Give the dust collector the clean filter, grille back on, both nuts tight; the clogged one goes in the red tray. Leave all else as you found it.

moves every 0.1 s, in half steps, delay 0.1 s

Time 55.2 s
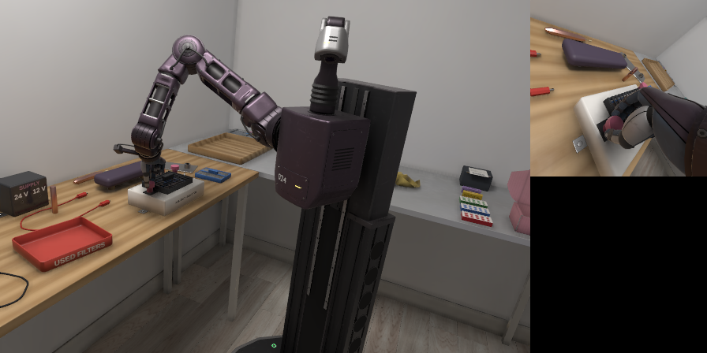C520 R421618524500600500473499596021t514522604i520555605m506557605r491536547l482535543e450520533

R509498499498384499500e541490564
R509498499500382500500t498529488i499487496m499486494e546484557
R508500501500382500500
R507498503501382498500e566502583
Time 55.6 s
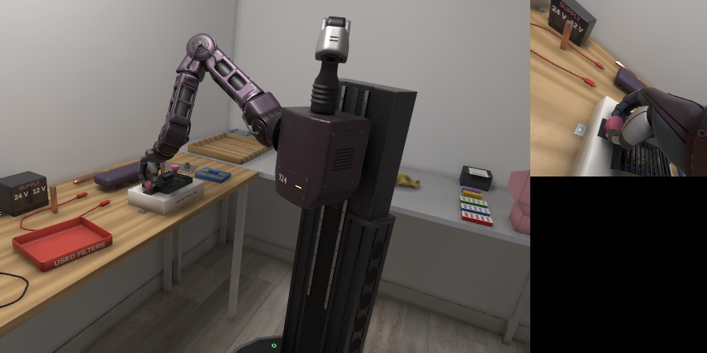C520 R421618524500600500407500536021t513523604i521555605m505557605r491536547l482535543e459518545

R506498502501396498500t499515495i498494498m500492497e567518590
R506500502500416500500t501500500i499500500m501500500e557522573
R506500502500446500500t500498500i499502500m500502500
R504500500500474500500t499496500i499504500m500504500
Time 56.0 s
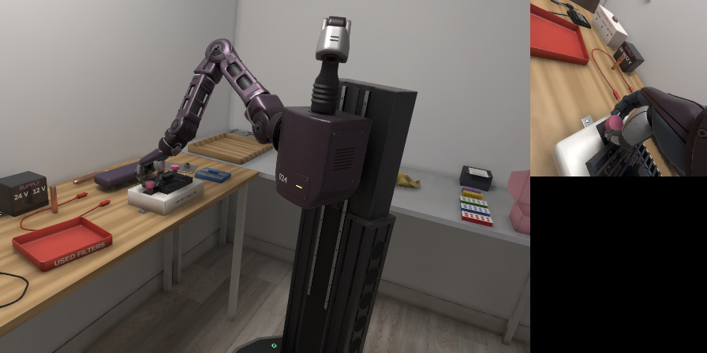C520 R421618524500600500401500487025t515521604i521557605m506559605r491536547l482535543e470521559

R503500497500504500500t498491500i499508500m500508500r500500501l500500501e506512513
R502498496500534500500i499508500m500508500r500497503l500498504e501526520
R501498498500564500500t499495500m500503500r500498505l500499503
R501500498500592500500i500502500r500499503l501498504
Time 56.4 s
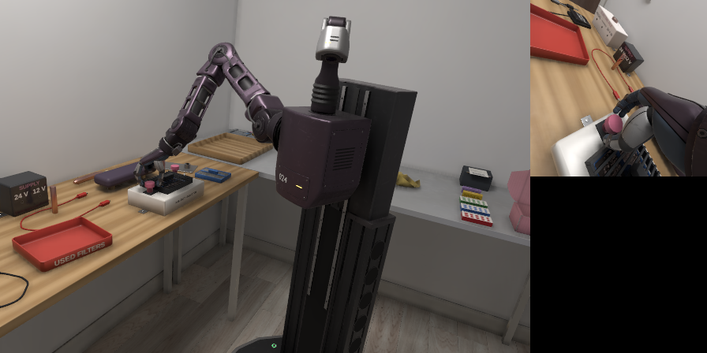C520 R421618524500600500400500507041t513513604i520566605m506567605r492534550l481534546e469525561

R502502496500610500500r500500502l500500502e446556489
R503500499501616498500i500499500r500501503e435532458
R504500502501616498500l500500501e429490419
R503500499503616499500r500500503l501500501e432458386
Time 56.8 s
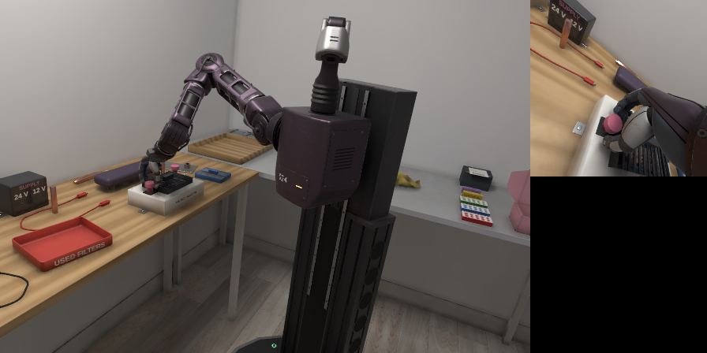C520 R422618525501600500437501577041t513513604i520566605m506566605r492534553l481534548e457530553

R502500494502614501500l501500501e443446369
R500500494500614500500l500500501e459460382
R500498496499616502500l500500501e471490423
R503498499500618500500e478508454
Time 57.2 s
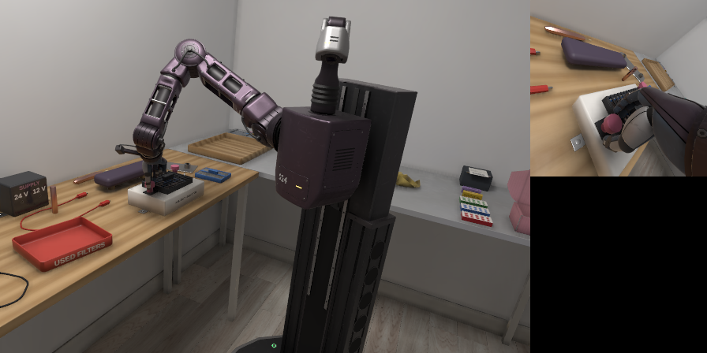C520 R421618524500600500525500597040t513513604i520566605m506566605r492534555l482533549e448523530

R504498502498616499500e480520479
R503498499500616500500e484520485
R503500497500616500500
R503500497498614499500
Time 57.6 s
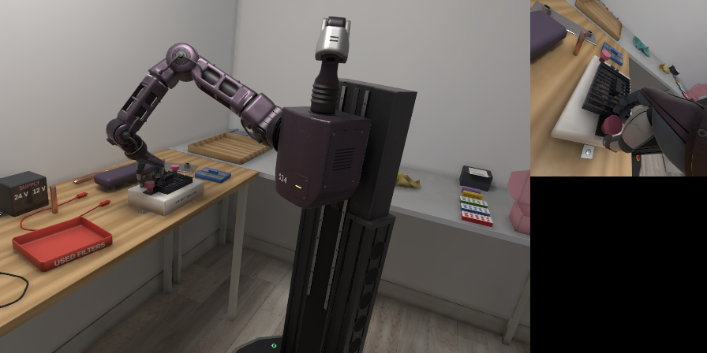C520 R421618524500600501583500556040t513513604i520566605m506566605r492534555l482533549e444527527

R504500500498616499500e500520528
R504498502500614500500
R501498498500614500500e513508542
R503498497498614499500
